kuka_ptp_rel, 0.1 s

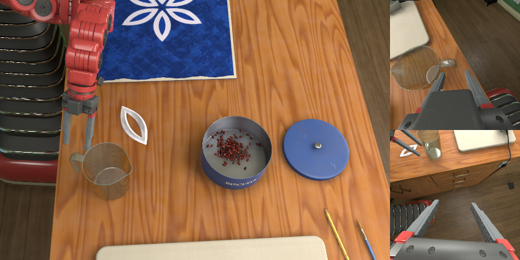R joints 36 29 -33 12 17 -39 143, 634 71 293, 10 42 -90, 98 -22 0, 80. L joints 50 9 28 33 92 -32 -14, 492 390 137, 58 -13 -81, -26 -96 -4, 49. Torso joints 775. Camera 996 654 1196, -47 4 -88, -3 100 6

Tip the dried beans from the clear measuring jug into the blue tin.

R: PTP_REL {A1 -0.02, A2 -0.02, A3 0.00, A4 0.00, A5 -0.06, A6 0.01, A7 -0.04}
L: PTP_REL {A1 1.86, A2 0.82, A3 0.35, A4 0.24, A5 3.27, A6 -0.22, A7 1.36}
L: GRIP(80.0)
